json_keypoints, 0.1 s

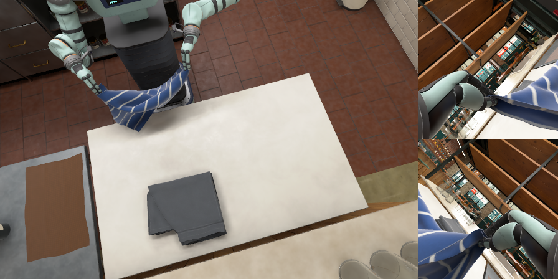R 479 -172 1131, 61 22 -76, 72 27 65, 0, tips 13 32 106, 18 42 105, 4 40 105. L 477 184 1131, 61 -22 -76, -72 25 -65, 0, tips 14 -36 104, 18 -42 106, 4 -38 105. Base. Camera 1026 160 1943, -28 4 -96, 26 97 -4
{"right": {"points": [406.3, -198.3, 1222.7, 471.9, -174.5, 1124.6, 486.2, -169.1, 1137.5], "thumb": [13.4, 31.8, 105.5], "index": [18.0, 41.9, 105.4], "middle": [4.3, 40.3, 105.3]}, "left": {"points": [403.4, 209.8, 1222.4, 469.4, 186.5, 1124.4, 483.8, 181.5, 1137.4], "thumb": [13.6, -35.9, 104.5], "index": [18.5, -42.5, 105.6], "middle": [3.9, -37.9, 104.6]}, "base": [0.0, 0.0, 0.000]}

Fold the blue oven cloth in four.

{"right": {"points": [406.4, -198.3, 1222.7, 472.1, -174.6, 1124.6, 486.3, -169.2, 1137.5], "thumb": [17.6, 68.8, 84.7], "index": [14.7, 17.6, 91.6], "middle": [4.1, 29.4, 98.4]}, "left": {"points": [403.4, 209.8, 1222.3, 469.5, 186.5, 1124.4, 483.9, 181.4, 1137.4], "thumb": [17.2, -69.3, 84.6], "index": [14.8, -17.8, 91.7], "middle": [4.4, -27.6, 98.1]}, "base": [-0.2, 0.2, 0.000]}
